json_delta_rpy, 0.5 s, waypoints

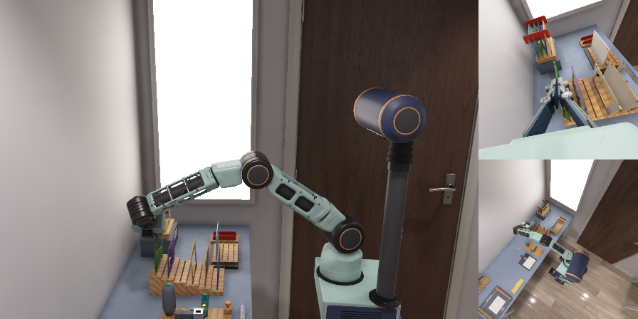R 650 -79 202, 6 -79 -62, -100 -8 0, 1. Base. Camera 259 1279 850, 8 -96 -27, -100 -8 1

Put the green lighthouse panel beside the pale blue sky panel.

{"arm": {"position": {"x": -8.4, "y": -70.6, "z": 87.4}, "rotation": {"roll": 1.1, "pitch": 0.2, "yaw": 0.0}, "grip": 0.00}, "base": {"forward": 0.0, "left": -0.1, "turn_left": 0.0}}
